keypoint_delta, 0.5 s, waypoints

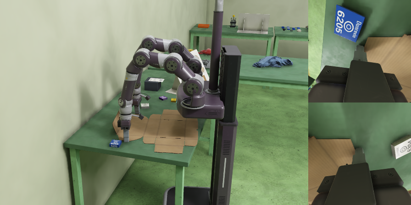R -111 952 2143, 6 98 17, 21 -18 96, 0. L -157 952 1758, 1 98 -18, 2 18 98, 0. Base. Camera 965, 0 38 93, 100 0 0

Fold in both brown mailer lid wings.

R461504505565490483564491483 L463504503565491504564491504 B500500500
